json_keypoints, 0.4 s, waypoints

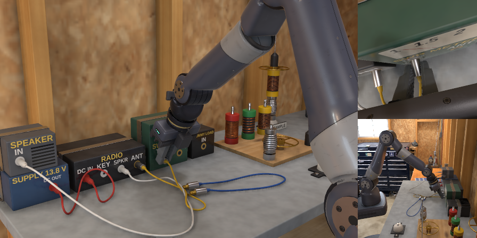R 560 -218 897, 46 -17 -87, -35 -94 0, 14. Camera 41 582 1256, 49 -83 -26, -86 -51 0
{"arm": {"points": [504.5, -197.7, 1001.7, 566.2, -202.4, 897.5, 554.2, -234.3, 897.4]}}

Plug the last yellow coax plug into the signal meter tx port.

{"arm": {"points": [503.6, -197.3, 1002.2, 568.2, -194.0, 898.0, 550.2, -241.8, 897.8]}}
